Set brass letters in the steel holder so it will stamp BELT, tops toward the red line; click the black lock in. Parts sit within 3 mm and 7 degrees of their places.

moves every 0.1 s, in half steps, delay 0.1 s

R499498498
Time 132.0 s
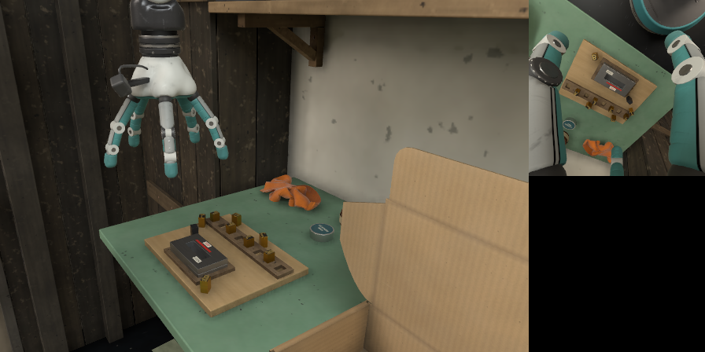C521 R462552413500600500473500596158t500410647i585472647m553573647r447573647l415472647e387425386

Ri502499499l498499499
Ri510497495l490497495
Ri519494489l481494489
Ri518494489l482494489
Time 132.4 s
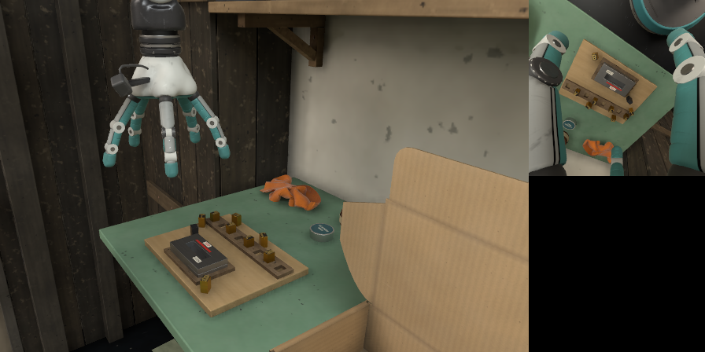C521 R462552413500600500473500596158t500410647i590471645m553573647r447573647l410471645e387426386

Ri516495489l484495489
Ri513496490l487496490
hold
hold
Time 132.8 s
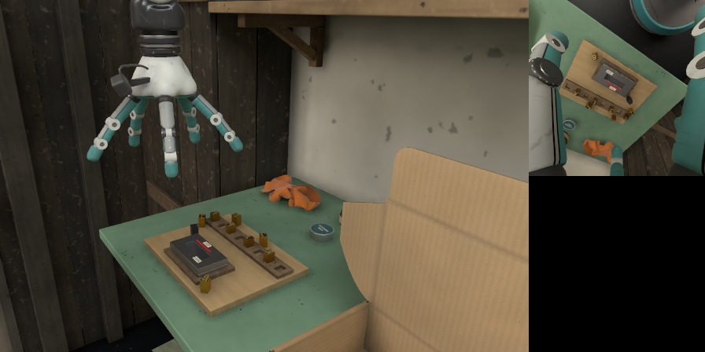C521 R462552413500600500473500596158t500410647i610464632m553573647r447573647l390464632e387426386

R498500496500502500500
R499502503500510500500t500504500m498497500r502497500
R502506510500524500500t500505500m497496500r503496500
R507514521502546499500t500505500
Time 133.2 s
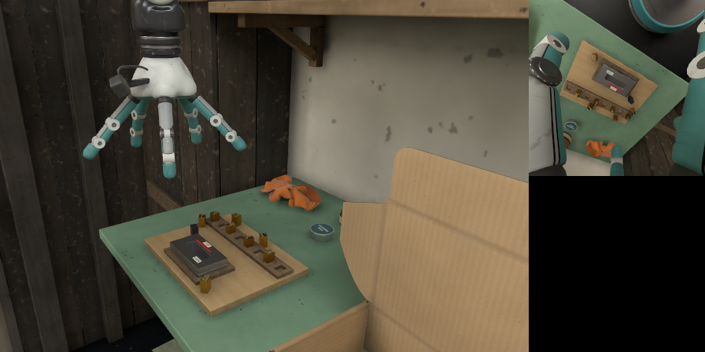C521 R462553414500600500479500598158t500412647i613463629m552571647r448571647l387463629e388426386

R511522530502566499500t500504500m498497500r502497500
R513528536500580500500t500503500m498497500r502497500
R513530540500586500500t500503500m498497500r502497500
R513530540500590500500t500501500m500501500r500501500
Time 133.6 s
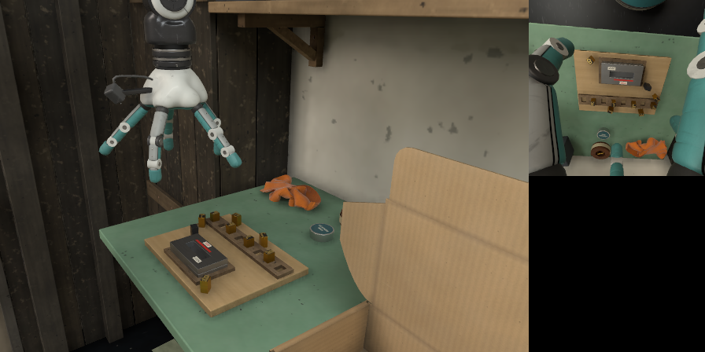C521 R465558421500600500530500595149t500418647i613463629m548567647r452567647l387463629e393429390

R513528540502590499500t500509502i498501502m495493502r505493502l502501502
R514528537502584499500t500499500i499500500m500499500r500499500l501500500
R513528534502576499500t500501500m499498500r501498500
R509532525500556500500t500513501i497501503m493491501r507491501l503501503
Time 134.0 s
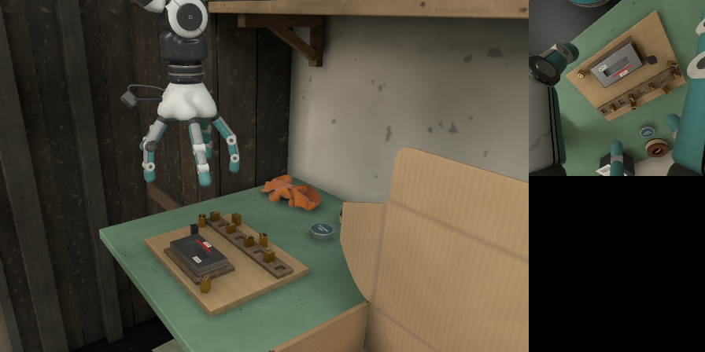C521 R469565430500600500582500557141t500421648i611464630m546563648r454563648l389464630e399434396

R504536514500534500500t500499499i502500499m501501499r499501499l498500499
R502532504502516499500l499500499
R499524498
Rm502503499r498503499
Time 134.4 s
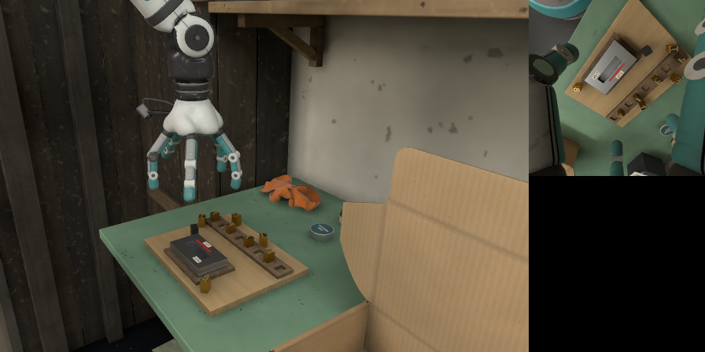C521 R470572433500600500593500537140t500421647i613464629m546563647r454563647l388464630e404438400

hold
R499498498
hold
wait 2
R496496495
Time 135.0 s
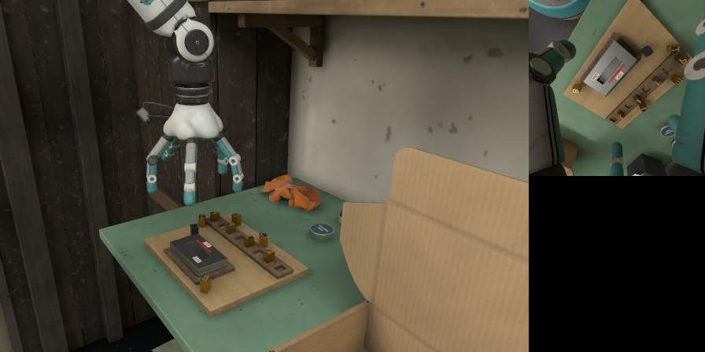C521 R470574434500600500593500537144t500419647i613464629m547565647r453565647l388464629e405439400

hold
R498496496
hold
hold
hold
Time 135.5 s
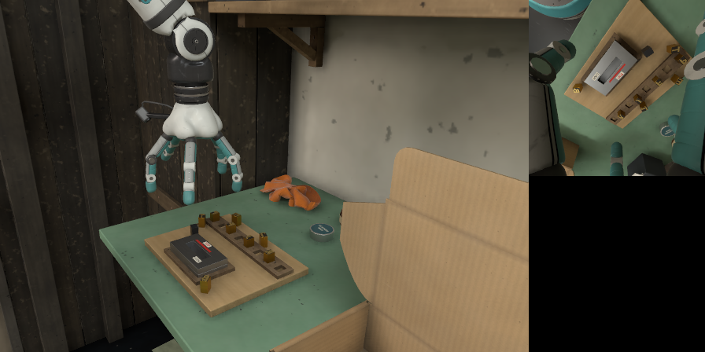C521 R470573433500600500593500537144t500419647i613464629m547565647r453565647l388464629e405439400

R497504503499510498500t500505500m498497500r502497500
R498510510499522498500t500508500m496495500r504495500
R497520523500538500500t500511500m494492500r506492500
R496528535502554499500t500510500m493491500r507491500
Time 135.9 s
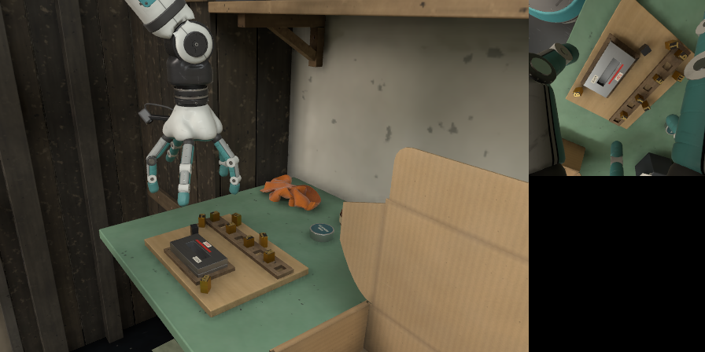C521 R469575435501600500597500526135t500425647i613464629m545561647r455561647l388464629e405439401

R495536544501564497500m493491500r507491500
R496538545501570497500t500505500m493491500r507491500
R494540546502572499500t500504500m493490500r507490500
R496540545502574499500t500506500m493490500r507490500
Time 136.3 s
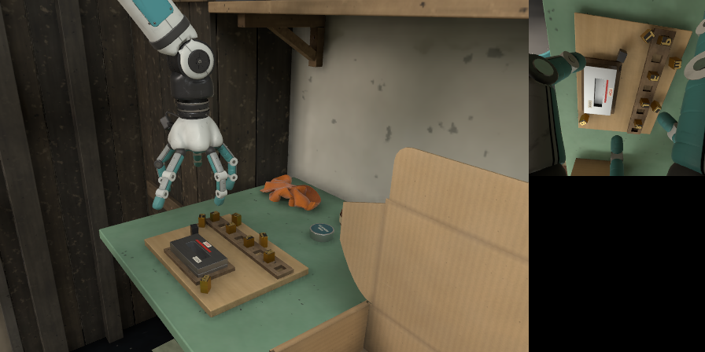C521 R469583445501600500597499477112t500434647i613464629m537551647r463551647l388464629e408445407

R497540547503574497500t500507500m493490500r507490500
R495540548503572497500t500508500m493490500r507490500
R494538546504572498500t500508500m493490500r507490500
R496538545504572498500t500509500m493490500r507490500
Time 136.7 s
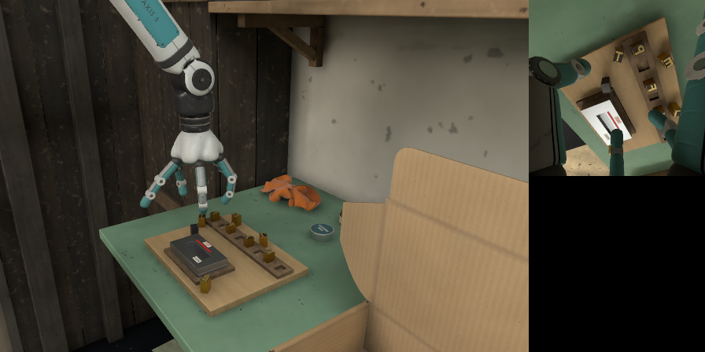C521 R468593456503600500570498429088t500442647i613464629m529540647r471540647l388464629e411453415

R496536541504566498500t500510500m493490500r507490500
R496532535502554499500t500511500m493490500r507490500
R496522521502536499500t500511500m493490500r507490500
R496516511502520499500t500511500m493490500r507490500
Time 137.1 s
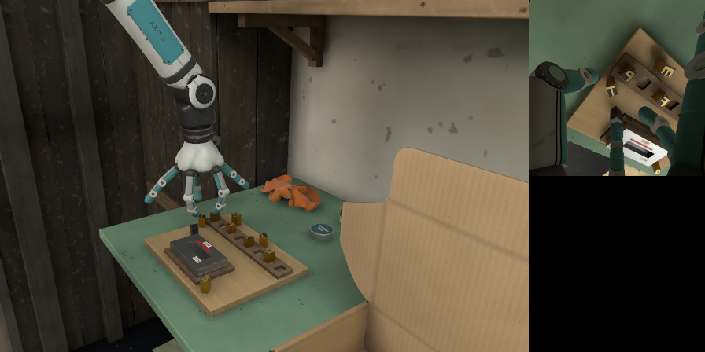C521 R468601465503600499532499405061t500454647i613464629m521528647r479528647l388464629e413461422

Rt500511500m495494500r505494500
R499500498t500511500m497495500r504495500
Rt500512500m497497500
Rt500509500m499499500r501499500
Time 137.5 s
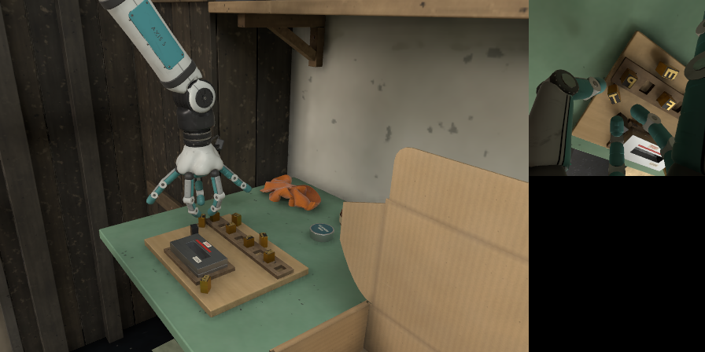C521 R467602466503600500526499404040t500468647i613464629m515521647r485521647l388464629e413463423

Rt500508496i498500501m494492496r506492496l501500501
R499498498500502500500t500501500i500499500m499499500r501499500l500499500
R499504498t500502500
R499512498t500507497i499500501m497495497r503495497l501500502
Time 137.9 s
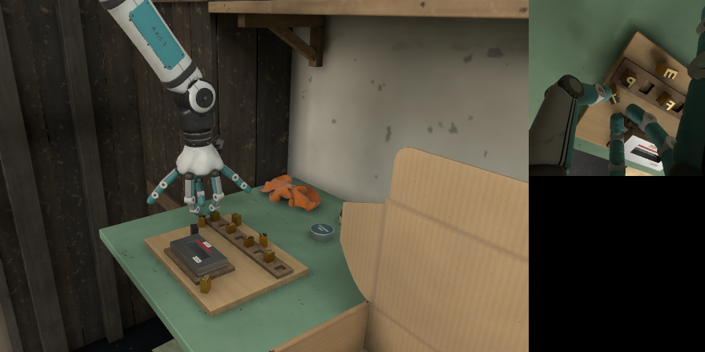C521 R468603466503600500526499403027t500475645i612463630m512516646r488516646l388463629e414463423

R499518498t500499501i499500501m501502501r499502501l500501500
R499520498t500500501i500501500
R499516498t500503499i499500501m499498499r502498499l501501501
R499510498t500499501i500500499m501500501r499500501l499499499
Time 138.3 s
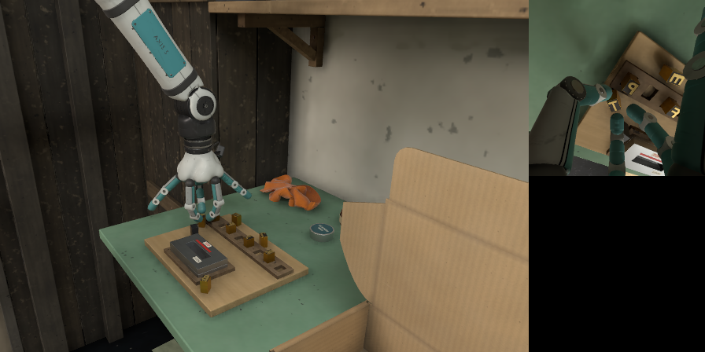C521 R468607466503600500526499403028t500476646i612464630m512518646r488518646l388464630e415466424

R499504498t500501501m498497500r502497500
Rt500503502m497496501r503496501
Rt500508500m497497500r503497500
Rt500510500m497496500r503496500
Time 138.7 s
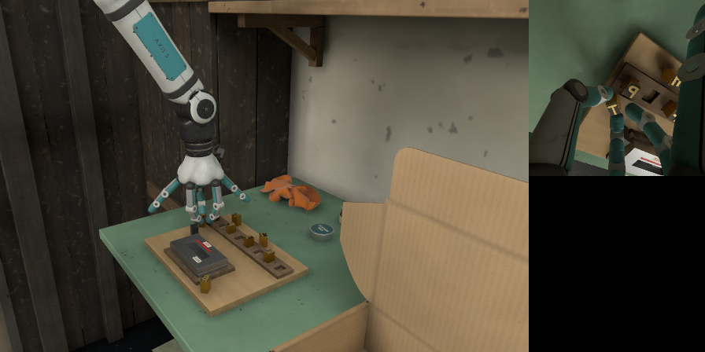C521 R468608466503600500526499403021t500480647i609464633m510514647r490514647l388463629e415467424

Rt500505500m497496500r503496500
Rt500501500m498497500r501498500
Rt500507495i503499498m497495496r505492495l502501502
Rt500515490i500501500m493491492r508487490l505502504
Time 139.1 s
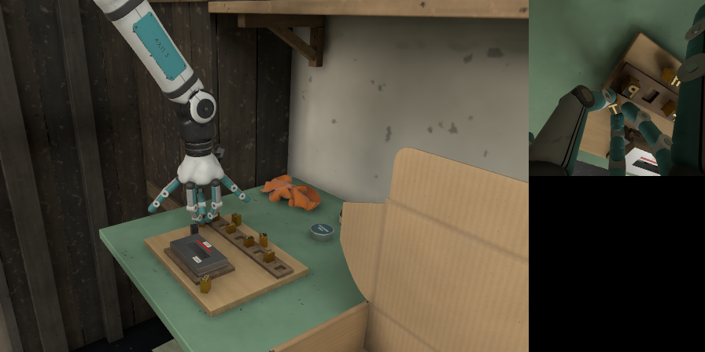C521 R468608466503600500526499403015t500484648i609465633m508511647r491514648l388463629e415467424

Rt500519488i496501503m492489491r510485489l506502505
Rt500512492i494502505m495495496r507489492l506502505
R499486498t500511493i494502505m496497497r507488492l506502505
R499468498i494502505l506502505
